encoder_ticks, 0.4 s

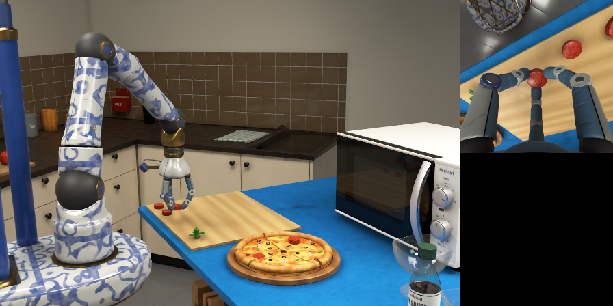R joints -56 14 -28 124 11 44 -12, 364 186 61, -1 1 -100, 84 55 0, 25, tips 0 -19 146, 18 10 146, -19 11 146. Torso joints 587. Base. Camera -159 -1321 579, 41 88 -22, 90 -43 -2
1411,2205,1732,3464,2168,2546,1912,25,0,-19,146,18,10,146,-19,11,146,587,0,0,2048

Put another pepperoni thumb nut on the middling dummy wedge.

1420,2104,1691,3509,2062,2519,1937,11,0,-9,142,5,3,140,-6,3,140,587,0,0,2048
